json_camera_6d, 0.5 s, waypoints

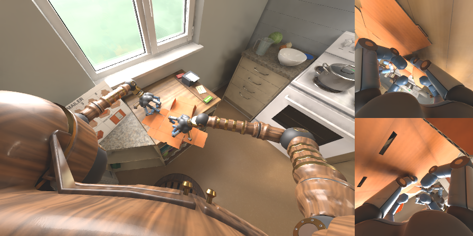R -26 62 914, -62 17 77, -68 -61 -41, 13, tips 0 1 177, 34 0 132, 0 34 132, -34 0 133. L -160 -61 986, 62 62 48, -68 12 72, 15, tips 0 0 178, 34 0 132, 0 -35 132, -35 0 132. Base. Camera 816, 0 -54 -84
{"right": {"position": [-0.026, 0.062, 0.914], "rotation": [-0.397, 0.771, -0.497, -0.677, -0.612, -0.409], "gripper": 0.013, "thumb": [0.000, 0.001, 0.177], "index": [0.034, 0.000, 0.132], "middle": [0.000, 0.034, 0.132], "ring": [-0.034, 0.000, 0.133]}, "left": {"position": [-0.160, -0.061, 0.986], "rotation": [-0.390, 0.771, -0.503, -0.683, 0.123, 0.720], "gripper": 0.015, "thumb": [0.000, 0.000, 0.178], "index": [0.034, 0.000, 0.132], "middle": [0.000, -0.035, 0.132], "ring": [-0.035, 0.000, 0.132]}, "base": [0.000, 0.000, 0.000]}

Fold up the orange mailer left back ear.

{"right": {"position": [-0.026, 0.067, 0.920], "rotation": [-0.398, 0.770, -0.499, -0.683, -0.612, -0.399], "gripper": 0.041, "thumb": [0.000, -0.025, 0.189], "index": [0.034, 0.000, 0.132], "middle": [0.000, 0.034, 0.132], "ring": [-0.034, 0.000, 0.133]}, "left": {"position": [-0.130, -0.064, 0.960], "rotation": [-0.390, 0.772, -0.502, -0.687, 0.119, 0.717], "gripper": 0.015, "thumb": [0.000, 0.000, 0.178], "index": [0.034, 0.000, 0.132], "middle": [0.000, -0.035, 0.132], "ring": [-0.035, 0.000, 0.132]}, "base": [0.000, 0.000, 0.000]}
